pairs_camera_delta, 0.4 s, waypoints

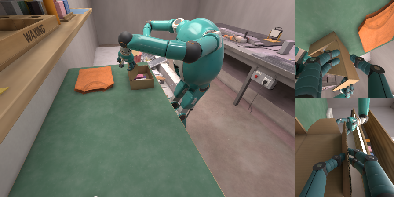R -101 -364 998, -39 53 -75, 6 -80 -60, 0, tips 0 -5 144, 12 11 147, -12 7 146. L -135 -201 852, -14 31 94, -92 -40 -1, 24, tips 0 21 145, 12 -20 147, -12 -19 146. Base. Camera 585, 1 -79 -62

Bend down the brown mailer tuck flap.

R: position x=-9 y=+22 z=+16 rotation rx=-6.9 ry=-16.0 rz=+21.5 thumb thumb_x=+0 thumb_y=+18 thumb_z=-10 index index_x=+0 index_y=-18 index_z=-8 middle middle_x=+0 middle_y=-16 middle_z=-9 | L: position x=+0 y=+0 z=+0 grip=-1 thumb thumb_x=+0 thumb_y=+0 thumb_z=+0 index index_x=+0 index_y=+0 index_z=+0 middle middle_x=+0 middle_y=+0 middle_z=+0 | base forward=+0 left=+0 turn_left=+0.0
